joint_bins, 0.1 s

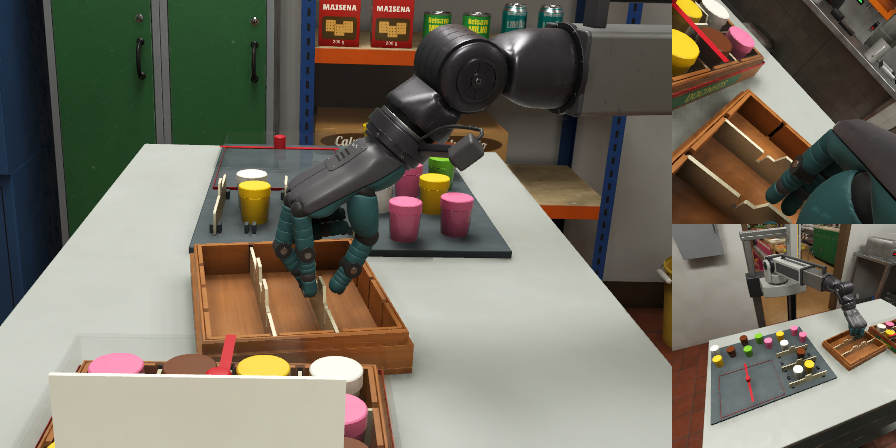R joints -18 91 129 -6 -52 7, 744 222 932, 5 -3 -100, 97 22 4, 12, tips 15 34 122, 23 61 123, 6 62 123, -8 29 72, -18 31 62. Torso joints 621. Base. Camera 713 944 1240, 3 -94 -33, -100 -4 3

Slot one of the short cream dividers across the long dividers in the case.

129 132 129 129 124 127 38 128 127 128 128 129 128 128 128 128 128 128 128 128 128 129 128 128 128 128
